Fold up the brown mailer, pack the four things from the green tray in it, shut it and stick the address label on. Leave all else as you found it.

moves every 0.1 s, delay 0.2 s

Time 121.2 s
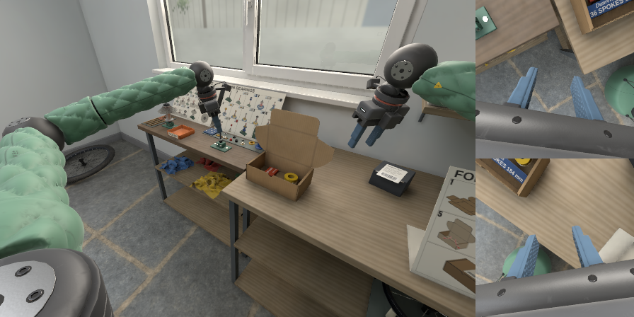C532 R591575382494597523598502519048e663553268 L490589446523597507523501403048e377564370

R500504544502503500500 L547484525500505499500
R500506544501504500500 L549484524500505499500e558498530
R499509541501504499500 L547488524500504500500e557496526
R499516532501503499500 L542499521500504500500
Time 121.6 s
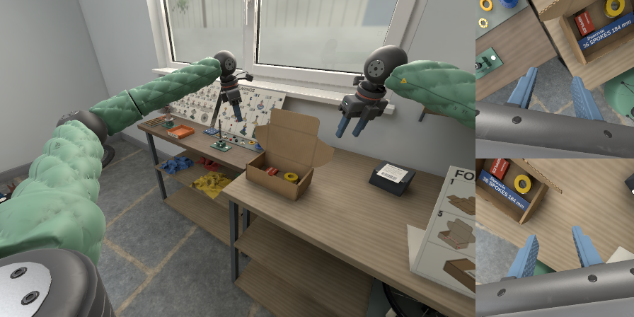C532 R591578402495597523599502514048e653553280 L511583457524597503515499401048e400564383

R500521523501502500500 L534510517500503500500
R501515512 L520509509
hold
L499498498
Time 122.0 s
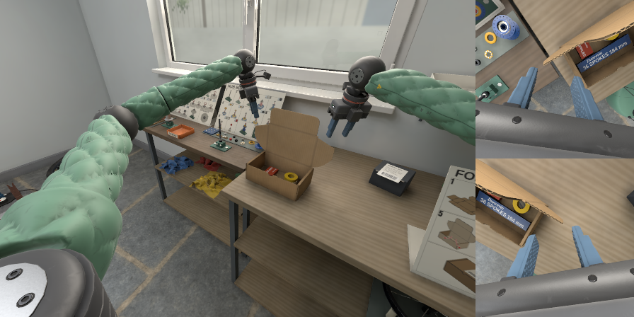C532 R591586412496597523599502511048e646555286 L526586464524597501511498401048e415563389

R499497497
hold
hold
R500500500
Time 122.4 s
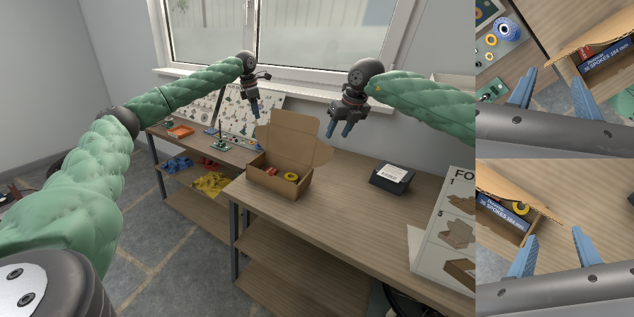C532 R591586412496597524599501511048e647556286 L526585465524597501511498401048e415564389

R499500501 L500499499
hold
hold
hold
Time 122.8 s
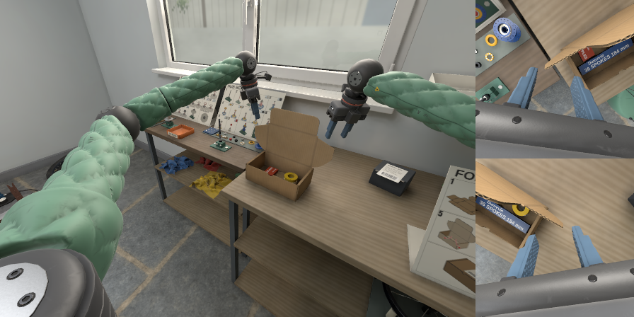C532 R591586413496597524599502511048e646556286 L526586465524597501511498401048e415564389

R499515502501501500500 L504515498501501499500
R498532506 L509532498
R497540508501501499500 L510540499
R497534506502502499492 L509534499501499499492e506513501
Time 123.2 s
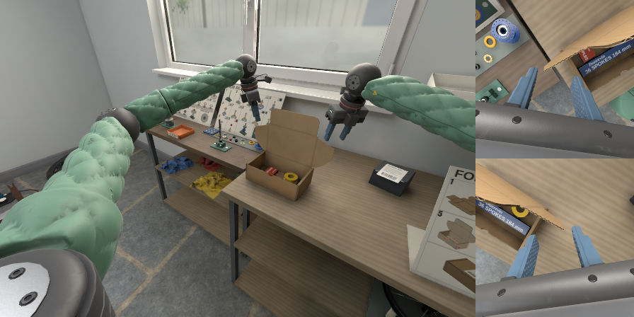C532 R590591414496597525599501511048e646557287 L527591465525597502510499401048e415565389

R494519498505507500500 L502519493502494495500
R491504490508512500493 L495503487502489492485
R488497488510514500500 L492496483503486491500
R486498490510514499494 L495497483503485490494
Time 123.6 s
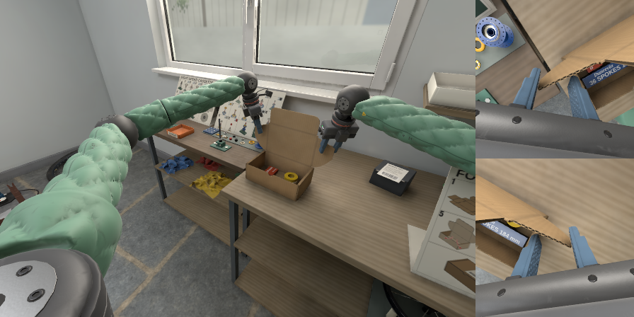C532 R587603414500595531600500500034e647564285 L528603462530595506519500402033e408570386

R486500493510514498500 L497500484504485490500
R485500495511514498493 L499500484505486490494
R485500496511514497500 L501500484505487490495
R485501496511514496497 L501501484506487490500
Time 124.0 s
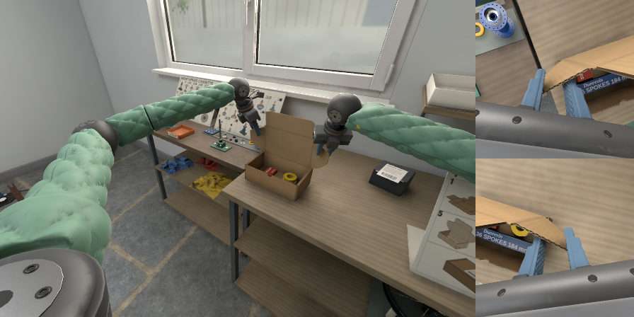C532 R582603412510589545598499480022e649565284 L527603456541589520540502408022e396572381

R484501497511514496500 L502501483507487490500
R486502498511513496500 L503502484507487490494
R488502499511513495500 L504503486507487490500
R487503499511513495496 L504504487507487490492
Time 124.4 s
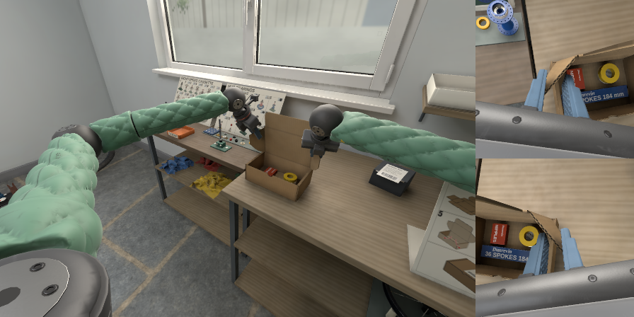C532 R576604411525580554592498460019e647565287 L527604450548580536557503418023e387573376

R489504499511513494500e482510515 L503505488507487490500e498506497
R491505498512513494500 L502507489508487490500e493505495
R492506498512513494500 L503507490509488490500e496509496
R493506499511512494500 L503508493508489490500
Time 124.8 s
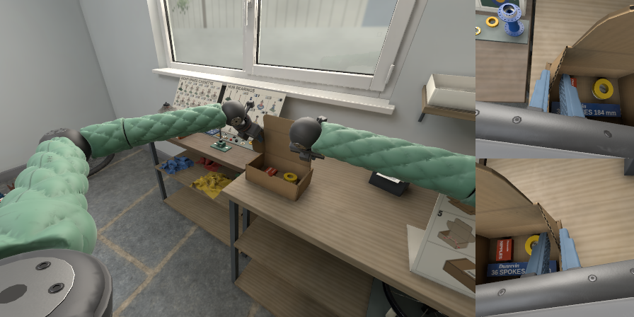C532 R571606411543567560582499443015e641567293 L528605446550567554573501431015e382575373

R496512500507507496500 L502513496505493493500
R499517501503502498500e492504506 L502518500503498497500
R501519501e495501504 L502511501
R501504501e496500503 L501504500e503502502
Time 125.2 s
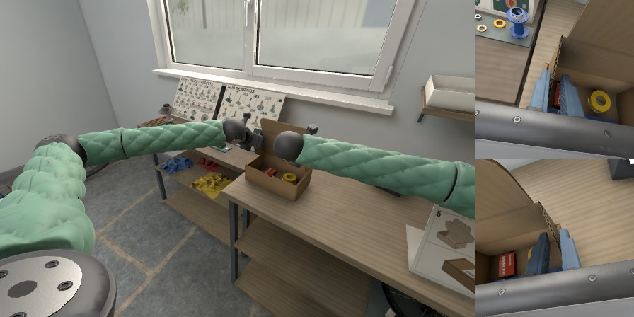C532 R569610411553558562575501434015e637568296 L529610444550557565580499439015e380579372

hold
hold
hold
R500499499500501500485 L500498499500500500485
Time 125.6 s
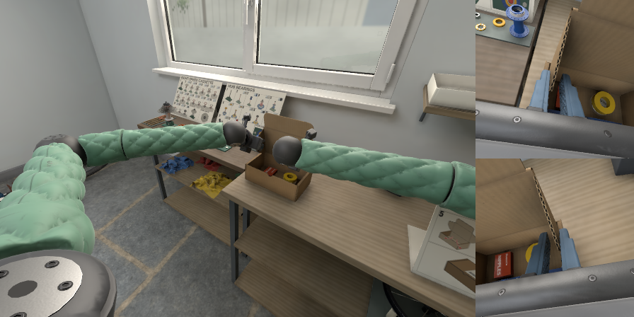C532 R570611411553557562575501434015e637566295 L529611444551557565579499439015e380578371

L500499500
hold
hold
R500499499501499499500
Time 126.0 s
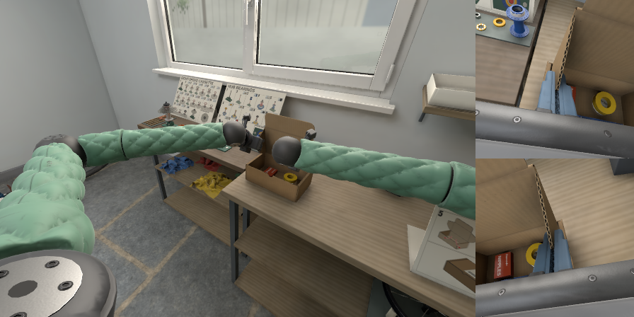C532 R570611411554557562575501434002e636567296 L529611444550557565579499439002e380578371

R499501497504499497500e496493503 L499502497503500497500
R497504496508500494500e492482507 L498505495507500494500
R496506495509500493500e489478508 L497506494508500493500
R496506494509500493500e485479510 L497507494508500493500
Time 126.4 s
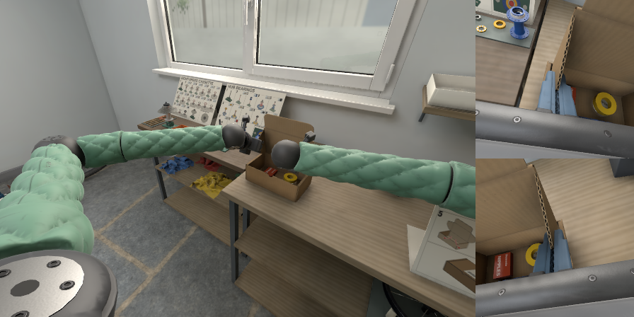C532 R569613411556551565575501434002e635563297 L528613444553550568579499439002e378579370

R497506495509500493500e484478510 L497507494508500493500
R497507495508500493500e482481511 L498507495508501494500
R498507495508500493500e479481512 L498508495508501494500
R498508496509500493500e476482513 L498508495507500494500
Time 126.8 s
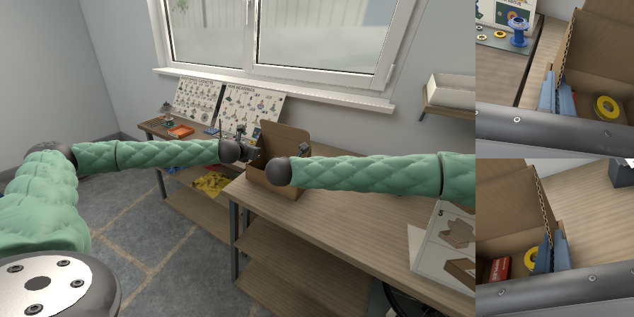C532 R568616409561535571575502434002e630552300 L527616442558534574579498439002e375583366

R498508496509500493500e473484514 L498509495507500494500
R498507496507500494500e474487513 L499508495506500494500
R499505497504500497500e482494509 L500505496504501497500
Re491501505 L500502497
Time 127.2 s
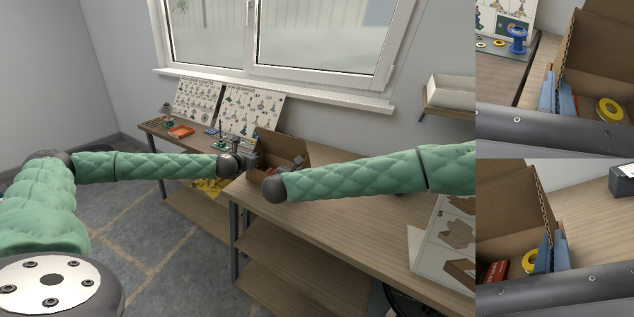C532 R567619408564518575576502435002e620543305 L526619441560517578579497439002e374588364

R500500498499500501500
hold
R500500499499501501514
hold
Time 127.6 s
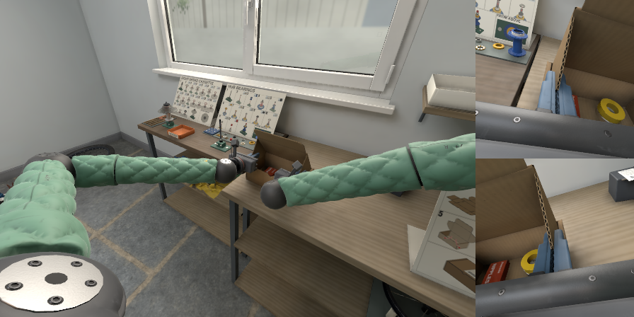C532 R567620408564516575576502435002e619541306 L526620441561515578579498439002e373588364

hold
hold
R499497497
R493496489e489490504
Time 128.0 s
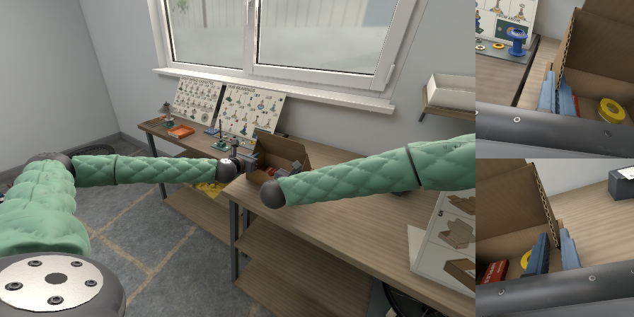C532 R567620408564517575575502434016e619541306 L526620441561515578579498439002e373588364

R487494480e484482505
R483493476e487487504
R486494474e491494503
R501492468500501502500e498480496
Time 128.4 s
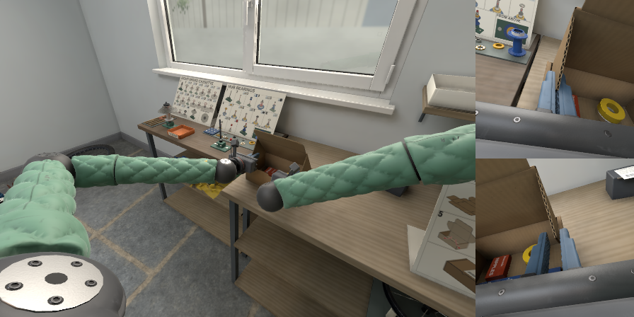C532 R562619401564517575576502435016e615535307 L526620441561516578579498439002e374588364

R516488460500503506500e511476488
R521479460501509513500e519474482 L501500498
R519471467502514520500e522478480
R515463486503517525500e527492481
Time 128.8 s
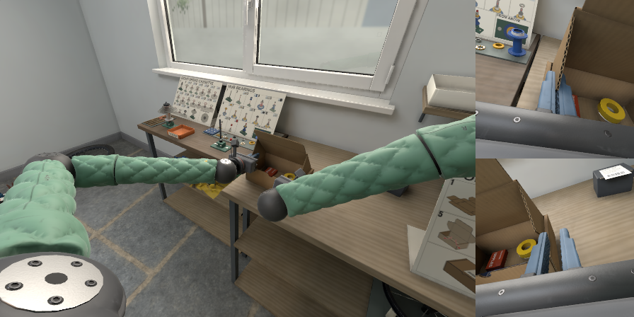C532 R566614386566523571571510431016e619524301 L526620441561515578579498439002e373588364

R513460503504519528500
R513461518504520530500
R510464526504519529540
R507465531504519529540
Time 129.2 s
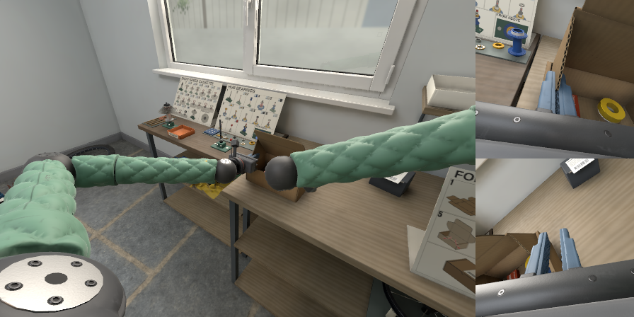C532 R571599386569547555542537417016e631523293 L526620441561516578579498439002e373588364

R502467533503518529540
R496470535502517528540
R490473537501517528523
R481478538499517528500
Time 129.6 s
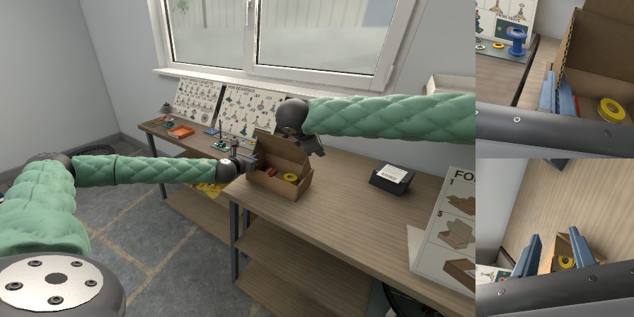C532 R572585401557572540498549413056e633531294 L526620441561516578579498439002e373588364

R474483536497516527500
R466489534496516526500
R463496531495516524500
R463509527494514520500
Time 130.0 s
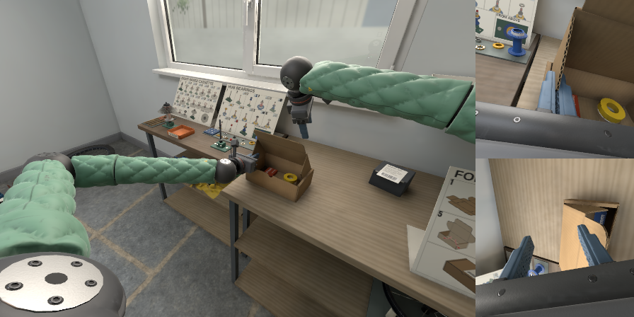C532 R562578417531592524458536417062e622539303 L526620441561516578579498439002e373588364

R467521518495510515500
R473526502497506509500
R482525487
R490521485
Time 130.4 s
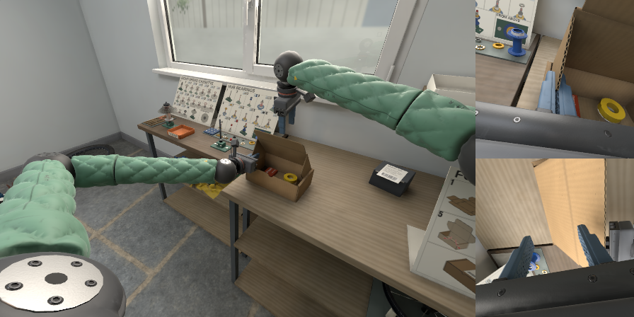C532 R548586425511599513438517423062e610548311 L526620440561515578579498439002e374588364

R494520489
R496521493 L501499499498500501500
R497523495
R498522496
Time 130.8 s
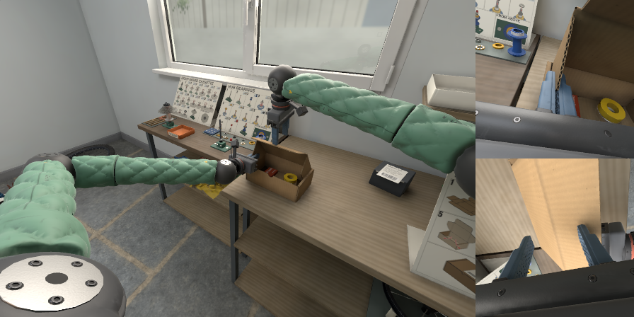C532 R544594421510599513438517424063e612553311 L526620441561515578579498439002e374588364

R498520497
R501519500 L500499499
R504518503
R504512503
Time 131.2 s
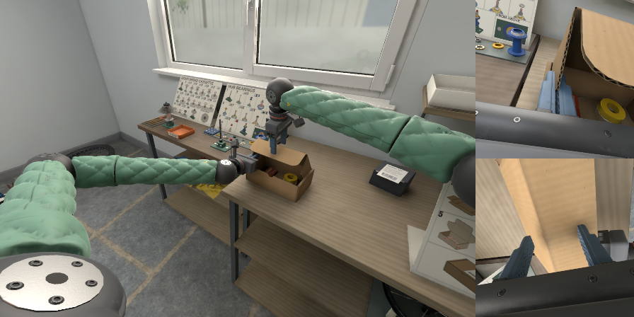C532 R544603421511599513438517424062e613558310 L526620440561515578579498439002e373588364

hold
hold
hold
L500499499499500501514
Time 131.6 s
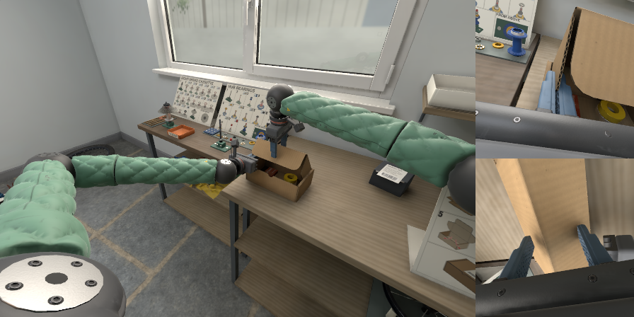C532 R544606422511599513438517424062e612559311 L526620441561515578579498439002e373588364

hold
hold
hold
L496497494499500500500
L489495485
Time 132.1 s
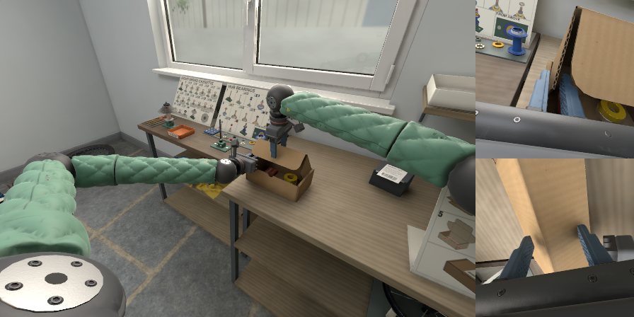C532 R544606421511599513438517424063e612559311 L526620441561516578579498439016e373588364

L483493478
L481493477
L482495485500503505500
L482497498499508514500
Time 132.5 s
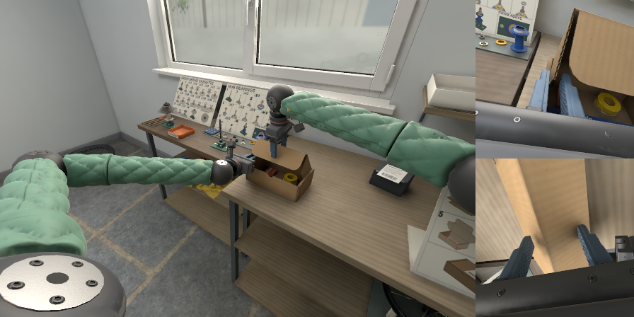C532 R544606421511599513438517424063e612559311 L521619434561517578579497439016e367583359

L487498503499511520500
L497499500498513521500
L505500494497513520500
L507499493497513519500
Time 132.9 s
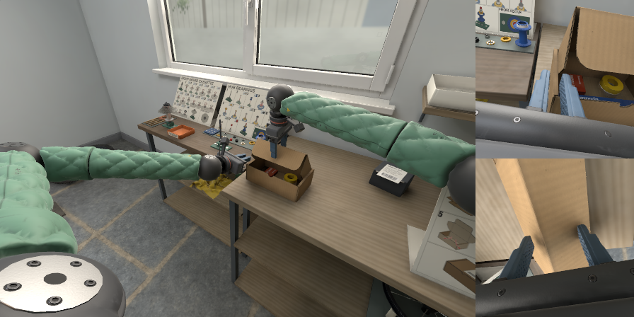C532 R545606422511599513438517424063e613559311 L515619433564531570570513430016e362574356

L507499493497514519500
L506500493496514518500
L505500494496516518500
L504501496495519518500
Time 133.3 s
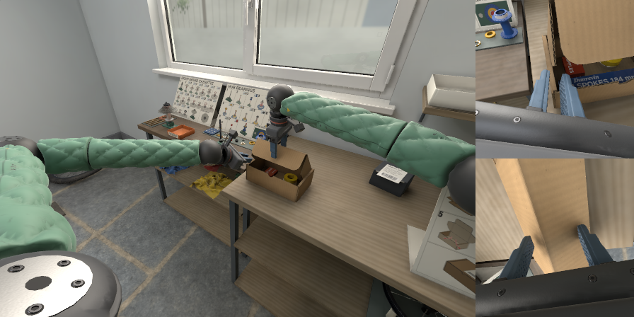C532 R545606422511599513438517424063e612559311 L517619431565552555549527417016e364572359

L503501499494522519540
L503500502494524519540
L503500506493526519540
L502500512492528517540
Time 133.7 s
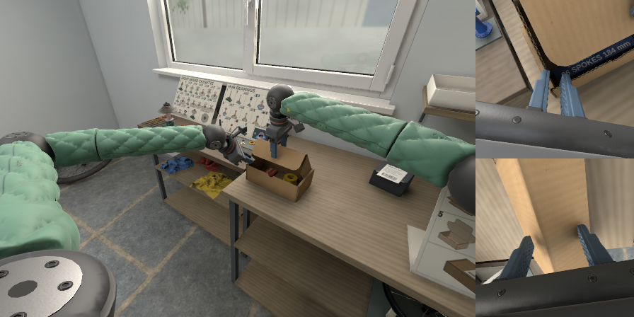C532 R545606422511599513438517424063e612559311 L519620430561573532515529406033e370572364

L502499518492529515528
L502499524491530513500e549508532
L507500524490530511500e556507533
L516504520491528508500e563510533
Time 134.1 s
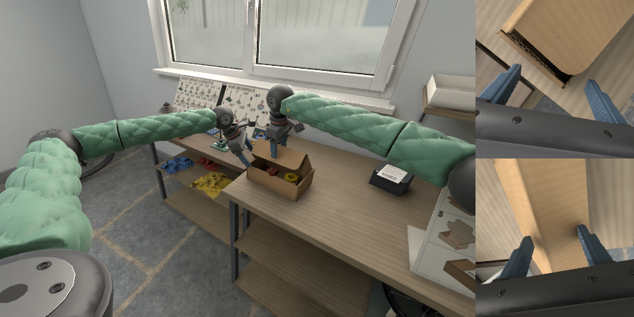C532 R545606421511599513438517424063e612559310 L519621437548588500469516406090e386574375

L518506514493522506500e556510526
L510504506497511503500
hold
hold
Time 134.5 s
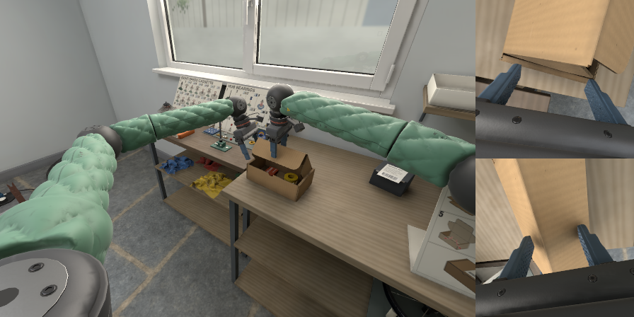C532 R544606421511599513438517424063e612559310 L525623445534590473436501423090e404576384

hold
hold
hold
hold
